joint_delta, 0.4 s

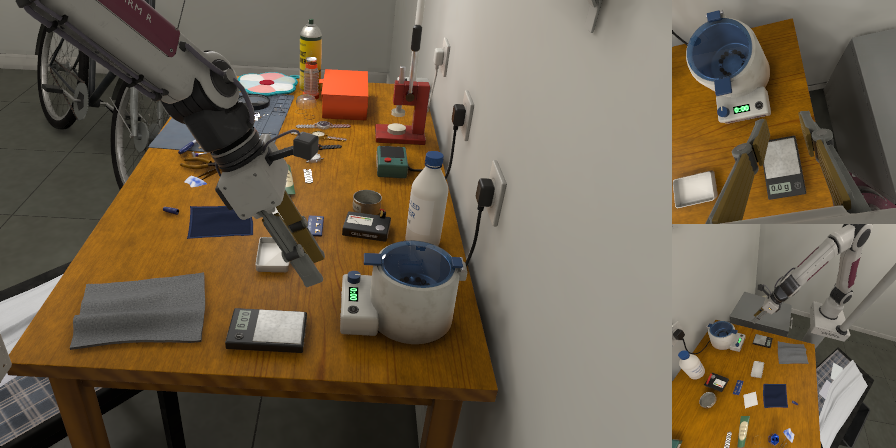R joints -39 30 105 -41 28 72, 538 308 172, 48 0 -88, 0 -100 1, 40. Camera 579 -344 669, -1 83 -55, 100 4 4

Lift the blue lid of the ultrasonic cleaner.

R422598389291537745500
